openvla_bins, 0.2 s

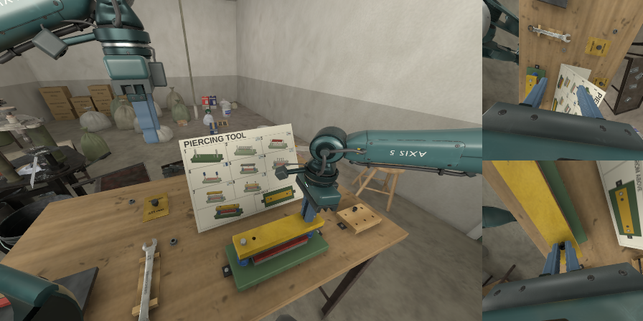R 177 145 432, 1 85 52, -12 -52 85, 12. L -173 -60 315, 0 85 53, -37 -49 79, 58. Base. Camera 474, 0 -85 -53

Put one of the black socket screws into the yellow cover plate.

128 128 128 128 203 175 0 128 128 128 128 128 128 134 128 128 128
